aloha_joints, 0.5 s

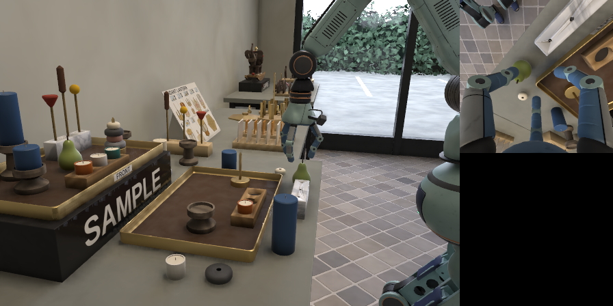R joints -17 18 117 -4 36 -9, 390 123 115, 0 1 -100, 88 48 1, 67, tips 0 -41 147, 36 21 147, -36 21 147. Torso joints 261. Base. Camera 74 1124 428, 45 -84 -29, -88 -47 1
[-0.292, 0.318, 2.049, -0.066, 0.625, -0.156, 0.47, 0.000, -0.041, 0.147, 0.036, 0.021, 0.147, -0.036, 0.021, 0.147, 0.261, 0.000, 0.000, 0.000]

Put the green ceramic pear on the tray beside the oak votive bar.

[-0.192, 0.276, 2.106, -0.051, 0.605, -0.293, 0.47, 0.000, -0.041, 0.147, 0.036, 0.021, 0.147, -0.036, 0.021, 0.147, 0.261, 0.000, 0.000, 0.000]
